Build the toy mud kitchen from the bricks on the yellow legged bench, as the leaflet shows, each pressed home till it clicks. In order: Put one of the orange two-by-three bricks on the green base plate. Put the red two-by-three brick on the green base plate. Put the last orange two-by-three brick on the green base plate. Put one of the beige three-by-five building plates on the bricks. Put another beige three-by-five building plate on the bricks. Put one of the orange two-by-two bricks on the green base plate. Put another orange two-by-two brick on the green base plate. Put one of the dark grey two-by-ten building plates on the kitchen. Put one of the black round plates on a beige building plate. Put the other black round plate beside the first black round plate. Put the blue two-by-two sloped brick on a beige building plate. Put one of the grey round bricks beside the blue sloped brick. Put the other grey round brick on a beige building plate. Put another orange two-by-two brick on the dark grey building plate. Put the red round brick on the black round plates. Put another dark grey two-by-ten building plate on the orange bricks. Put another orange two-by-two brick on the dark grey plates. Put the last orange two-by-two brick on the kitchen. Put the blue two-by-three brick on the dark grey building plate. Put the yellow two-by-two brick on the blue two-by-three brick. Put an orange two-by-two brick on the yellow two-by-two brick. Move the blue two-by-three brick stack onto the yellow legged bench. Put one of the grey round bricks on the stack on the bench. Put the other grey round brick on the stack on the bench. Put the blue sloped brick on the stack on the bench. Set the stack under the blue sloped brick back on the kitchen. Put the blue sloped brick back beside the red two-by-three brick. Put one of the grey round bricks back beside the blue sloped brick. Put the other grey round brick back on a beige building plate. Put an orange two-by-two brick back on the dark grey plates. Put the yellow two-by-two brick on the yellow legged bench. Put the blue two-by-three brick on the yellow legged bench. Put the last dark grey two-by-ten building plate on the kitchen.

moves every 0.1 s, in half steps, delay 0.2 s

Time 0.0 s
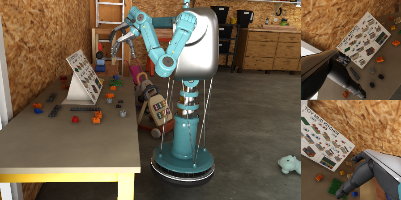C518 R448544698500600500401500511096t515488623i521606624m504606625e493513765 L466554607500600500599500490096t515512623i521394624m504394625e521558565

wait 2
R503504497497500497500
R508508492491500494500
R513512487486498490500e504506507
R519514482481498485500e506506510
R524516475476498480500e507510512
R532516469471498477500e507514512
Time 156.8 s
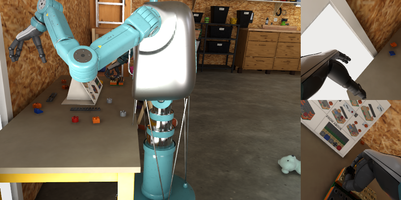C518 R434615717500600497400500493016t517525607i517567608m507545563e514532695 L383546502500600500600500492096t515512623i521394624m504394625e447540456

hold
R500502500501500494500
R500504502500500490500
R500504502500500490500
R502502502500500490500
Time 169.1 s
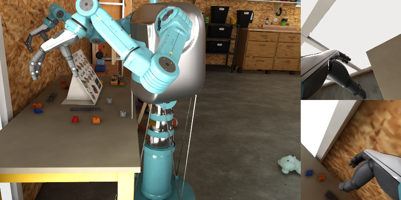C518 R354551589501600500401501483061t516505625i521580626m504581625e421530648 L430546442500600499591500542096t515512623i521394624m504394625e508540434

R506598443502538501500t500512499i500490499m500493499
R515602450500538500500t500503500i501500500m500499500
R518604456500538500500t500508499i500497499m500498499e511544445
R519606458500538500500t500498500i500505500m500502500e514542442
R517606460502538501500e516540436
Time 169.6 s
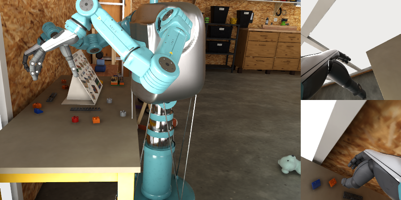C518 R354575572501600500402501518043t516517624i521575625m504577625e418542629 L430546442500600500591500542096t515512623i521394624m504394625e508540434

R516604461500538503500
R515604469500536503500
R512598476500534500500
R507580485500526500500
R504556493500516500500
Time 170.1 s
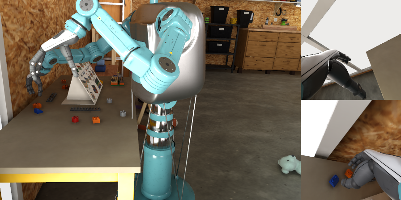C518 R358603563500600500414500551047t515516624i521578625m504578625e423552611 L430546442500600500591500542096t515512623i521394624m504394625e508540434

R501530498
hold
hold
hold
R502510501
R502522501
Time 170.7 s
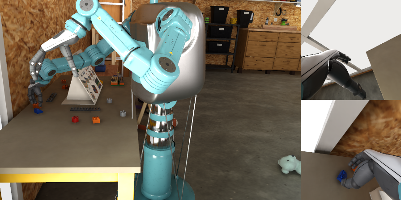C518 R359613561501600500419500559047t515516624i521578625m504578625e426555603 L430546442500600500591500542096t515512623i521394624m504394625e508540434

R503532500
R501534498t500503500i500498500m500498500
R500528500t500509500i500492500m500492500
R500520500t500512500i500489500m500489500
R500510500t500511500i500489500m500489500
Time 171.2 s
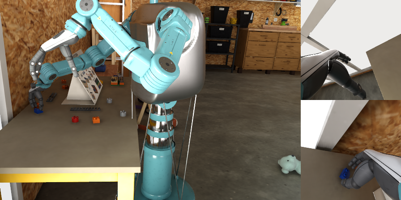C518 R359619562501600500419500559047t515516624i521578625m504578625e427556601 L430546442500600500591500542096t515512623i521394624m504394625e508540434

Rt500509500i500490500m500490500
Rt500503499i500498499m500500499
Rt501513496i499494497m500499498
Rt502522493i499489496m501496497
R500498500
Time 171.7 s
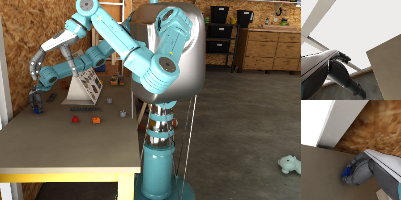C518 R359621561500600500419500559028t515524625i521567626m504567626e428556600 L430546442500600500591500542096t515512623i521394624m504394625e508540434

R500480500t502521494i500485496m500492498
R500458500m500491498
R500432500e484486526
R500410500e478480526
R499398502e477476522
